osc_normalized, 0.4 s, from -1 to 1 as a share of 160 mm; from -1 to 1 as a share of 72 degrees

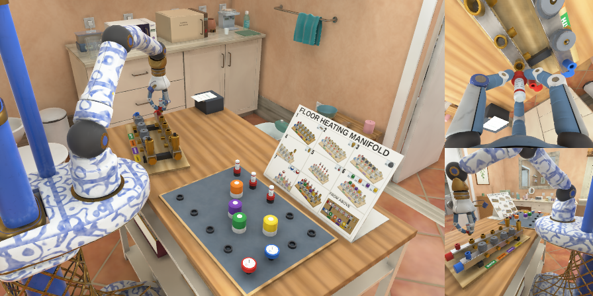R 459 404 140, -1 1 -100, -23 97 1, 22, tips 0 -18 146, 16 9 146, -17 11 146. Base. Camera -97 -944 801, 47 71 -52, 84 -54 1

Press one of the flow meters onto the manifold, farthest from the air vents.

[0.000, -0.003, -0.033, 0.003, 0.002, 0.000, 0.90, 0.000, 0.000, 0.000, 0.000, 0.000, 0.000, 0.000, 0.000, 0.000, 0.000, 0.000, 0.000]
